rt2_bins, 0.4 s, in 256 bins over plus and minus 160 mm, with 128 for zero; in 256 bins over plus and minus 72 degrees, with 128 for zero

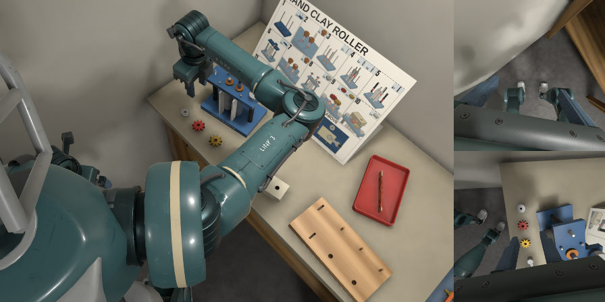R 495 -248 155, 0 0 -100, 75 -67 0, 39. L 295 62 22, 17 -3 -98, -21 -98 -1, 110. Base. Camera -110 -255 981, 44 -6 -89, -8 -100 3

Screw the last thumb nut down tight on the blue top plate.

0 135 153 71 128 129 186 165 128 128 128 128 128 128 0 128 128 128
